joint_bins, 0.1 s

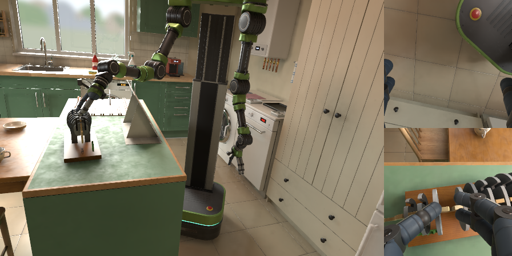R joints 19 30 71 13 -56 112, 725 -479 1074, 24 -52 -82, -84 -54 10, 15, tips 0 -17 145, 12 16 146, -12 16 146. L joints 35 -9 40 0 -66 0, 145 266 628, 8 5 -100, -82 -56 -10, 126, tips 0 75 145, 12 -74 147, -12 -74 147. Torso joints 803. Base. Camera 1662 183 1427, -93 -15 -34, -19 98 9

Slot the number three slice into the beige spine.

129 127 136 127 121 129 32 128 128 128 128 128 128 128 128 128 128 128 128 128 128 128 255 128 128 128 128 128 128 128 128 128 128 128 128 128
